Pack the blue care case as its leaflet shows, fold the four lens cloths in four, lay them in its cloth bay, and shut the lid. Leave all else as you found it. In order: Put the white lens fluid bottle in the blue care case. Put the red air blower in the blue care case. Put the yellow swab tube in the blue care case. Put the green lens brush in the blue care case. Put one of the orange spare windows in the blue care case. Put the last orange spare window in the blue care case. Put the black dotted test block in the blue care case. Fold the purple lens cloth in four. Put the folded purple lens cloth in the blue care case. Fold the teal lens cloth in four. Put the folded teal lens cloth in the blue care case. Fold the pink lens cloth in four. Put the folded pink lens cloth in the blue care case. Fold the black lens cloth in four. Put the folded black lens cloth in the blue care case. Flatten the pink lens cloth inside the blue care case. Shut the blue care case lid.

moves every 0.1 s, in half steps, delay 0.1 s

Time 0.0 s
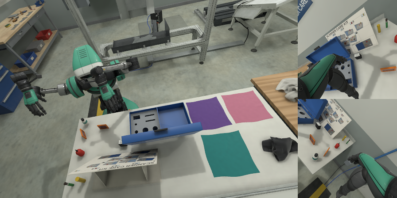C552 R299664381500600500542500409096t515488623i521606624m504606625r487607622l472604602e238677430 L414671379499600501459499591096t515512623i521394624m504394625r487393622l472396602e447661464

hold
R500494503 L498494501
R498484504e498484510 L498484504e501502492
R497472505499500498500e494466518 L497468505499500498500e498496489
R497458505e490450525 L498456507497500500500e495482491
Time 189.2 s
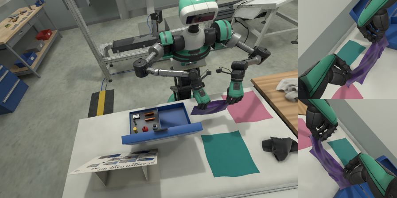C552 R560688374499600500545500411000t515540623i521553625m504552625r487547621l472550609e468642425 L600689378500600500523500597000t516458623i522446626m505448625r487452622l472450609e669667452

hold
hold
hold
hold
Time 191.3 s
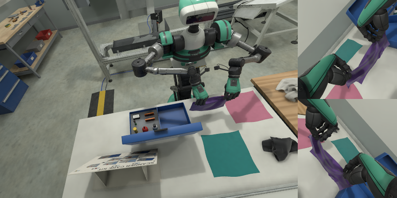C552 R560690385499600499545500411000t515540623i521553625m504552625r487547621l472550609e464642427 L600691389500600500523501597000t516458623i522446626m505448625r487452622l472450609e674667458

R501508541 L500506537
R501506538 L500506537
R500510534 L499512535e513496518
R499516530 L501516531e513496518
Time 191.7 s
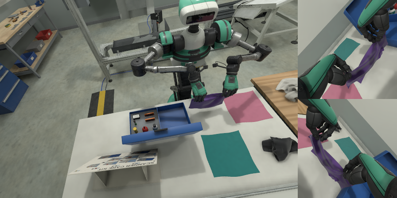C552 R560691392499600499545500411000t515540623i521553625m504552625r487547621l472550609e463643428 L600692396500600500523501597000t516458623i522446626m505448625r487452622l472450609e677667462

R501522523 L501522523502500499500
R502526514503500500500 L500526513
R503528497504500502500 L502528496504500499500
R503528482505500503500 L501526483507500499500
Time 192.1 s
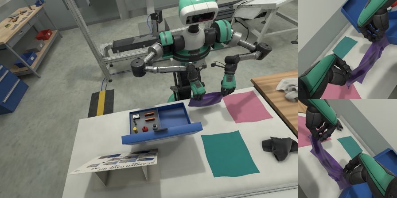C552 R560696397499600501545501411000t515540623i521553625m504552625r487547621l472550609e463645428 L600697400500600500523500597000t516458623i522446626m505448625r487452622l472450609e678668464

R502526472505500503500 L503524473507500499500
R502526469507500502500 L504524470507500499500
R504524470507500502500 L502526469507500499500
R504524470507500505500 L501524470506500498500
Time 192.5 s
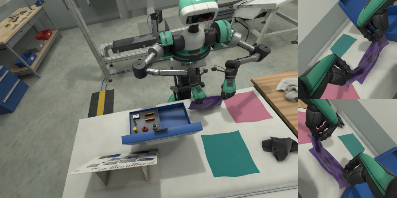C552 R560701391497600505545506411000t515540623i521553626m504552625r487547621l472550609e466647426 L600702395501600506522494597000t516458623i522446626m505448625r487452622l472450609e675670462

R502524472507500505500 L504524470506500498500
R504524470505500503500 L504524470506500498500
R504524470505500503500 L504524470507500499500
R504526470505500503500 L502524472506500498500
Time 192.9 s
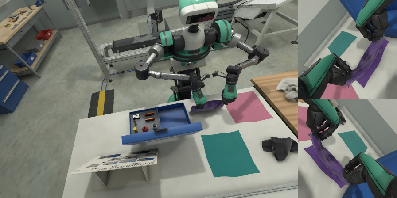C552 R561706385494599510545511411000t515540623i521553626m504552625r487547621l472550609e470648423 L601708389502599511522489597000t516458623i522446626m505448625r487452622l472450609e672672458

R502524469505500503500 L504524470506500498500
R504524470505500503500 L502524469506500498500
R504524470505500503500 L502524469507500499500
R504524470507500502500 L502524469507500499500
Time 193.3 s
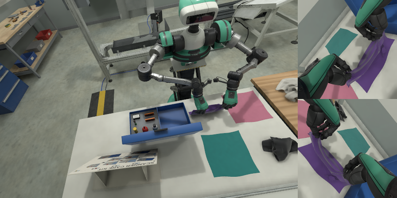C552 R562712379492599514545516412000t515541623i521553626m504552625r487547621l472550609e474650421 L602713383504599516522484596000t516458623i522446626m505448625r487452622l472450609e668673454

R502522469507500502500 L502524469507500499500
R502522469505500503500 L502522469506500498500
R502522469505500503500 L502522469507500496500
R504522468505500503500 L504520468507500496500
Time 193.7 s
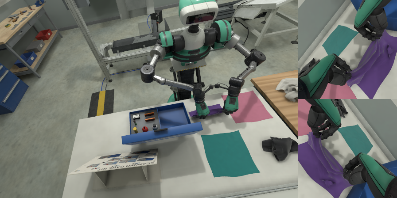C552 R563716373490598519544522413000t515541623i521553626m504552625r487547621l472550609e479652419 L602718377505598521522479595000t516458623i522446626m505448625r487452622l472450609e663674450

R504522468505500503500 L504520468507500499500
R504522468507500505500 L504522468507500499500
R502520469507500505500 L504522470506500498500
R504520470505500503500 L504520470506500498500
